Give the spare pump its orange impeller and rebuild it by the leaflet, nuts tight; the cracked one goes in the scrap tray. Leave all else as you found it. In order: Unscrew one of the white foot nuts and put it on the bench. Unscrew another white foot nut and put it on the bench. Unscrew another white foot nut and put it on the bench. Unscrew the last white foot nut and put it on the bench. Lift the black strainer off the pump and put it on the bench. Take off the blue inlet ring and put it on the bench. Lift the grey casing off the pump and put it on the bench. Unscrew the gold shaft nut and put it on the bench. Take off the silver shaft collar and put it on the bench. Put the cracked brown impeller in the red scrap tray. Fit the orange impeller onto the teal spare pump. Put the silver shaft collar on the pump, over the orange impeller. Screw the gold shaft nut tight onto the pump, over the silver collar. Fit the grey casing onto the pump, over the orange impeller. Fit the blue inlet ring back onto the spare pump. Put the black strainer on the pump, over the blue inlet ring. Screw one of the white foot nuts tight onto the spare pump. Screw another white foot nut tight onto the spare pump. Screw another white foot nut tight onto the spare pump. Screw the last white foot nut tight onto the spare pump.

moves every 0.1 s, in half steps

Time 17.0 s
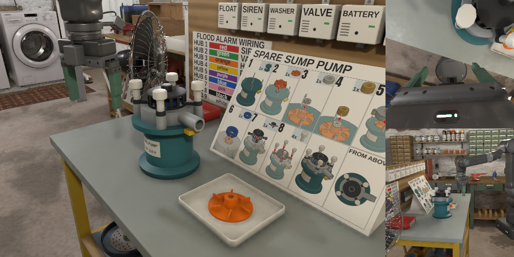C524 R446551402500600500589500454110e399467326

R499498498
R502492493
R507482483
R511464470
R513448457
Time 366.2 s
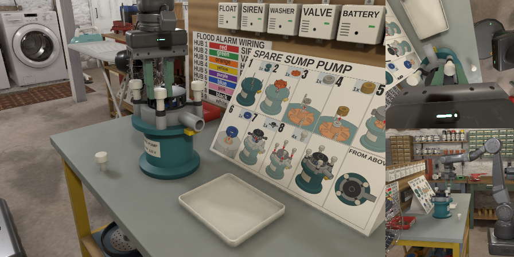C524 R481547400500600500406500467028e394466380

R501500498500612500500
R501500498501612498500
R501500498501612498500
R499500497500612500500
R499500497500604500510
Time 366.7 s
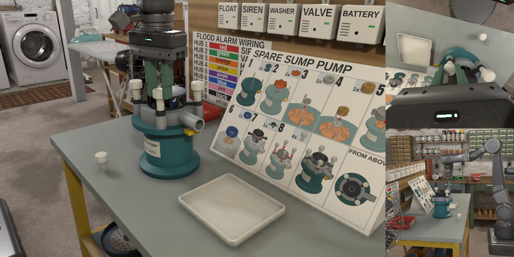C524 R481547400500600500417500556028e394466380

R499500497498566499508
hold
R499500497500504500500
R498500499500494500500
R499498502500454500500
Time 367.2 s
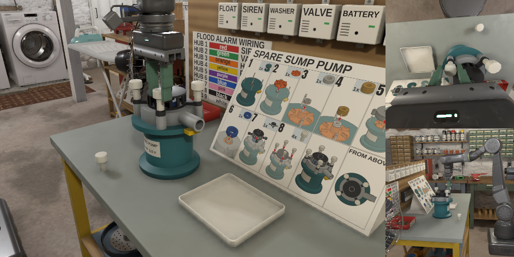C524 R481547400500600500432500574036e394466380

R499498502500412500500
R498498499500394500500
R498500499500390500500
R498500499500390500500
R498498499500390500500
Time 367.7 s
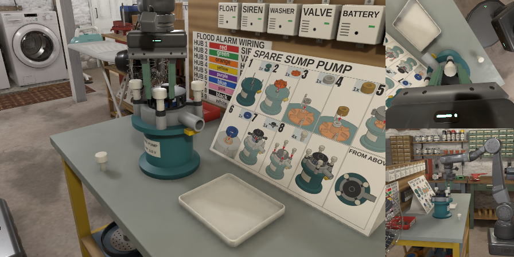C524 R481547400500600500401500484036e394466380

R498498499500390500500
R497498501500390500500
R497500501502390501500
R498500499502390501500
R498500499500390500500
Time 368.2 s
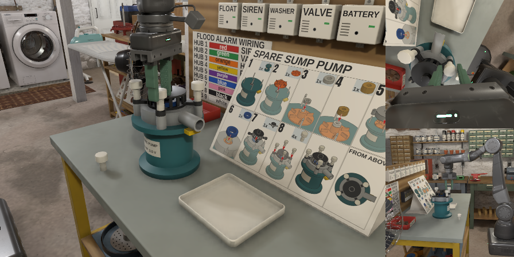C524 R481547400500600500463500407036e394466380

R498498499500390500500
R500498500500388500500
R500500500500388500500
R497500501500390500500
R497498501500390500500
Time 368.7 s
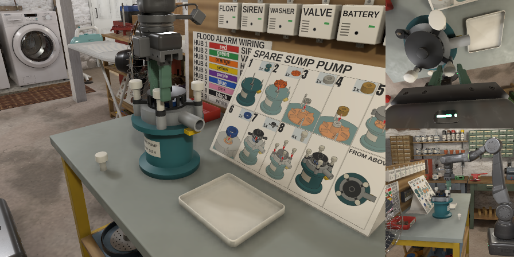C524 R481547400500600500562500421036e394466380

R498498499501390498500
R498498499501390498500
R498498499500390500500
R498500499498390499500
R498500499500390500500
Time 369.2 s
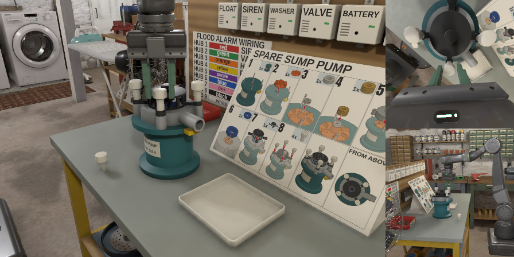C524 R481547400500600500599500513036e394466380

R497498501500390500500
R500500500500390500500
R498500499500390500500
R498498499500390500500
R498498499501390498500
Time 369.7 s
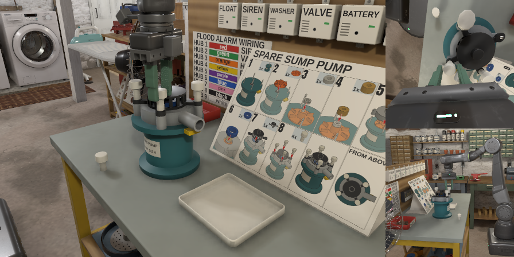C524 R481547400500600500540500592036e394466380

R497498501501388498500
R498500499500396500500
R498500499500436500500
R500500500500478500500
hold
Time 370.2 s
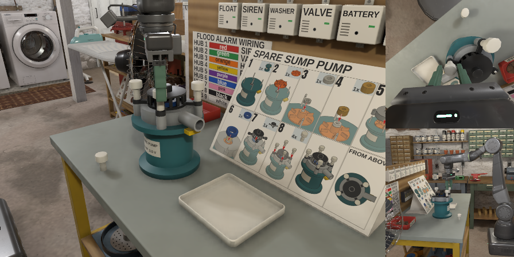C524 R481547400500600500481500598036e394466380

hold
hold
hold
R498498499500500500485
hold
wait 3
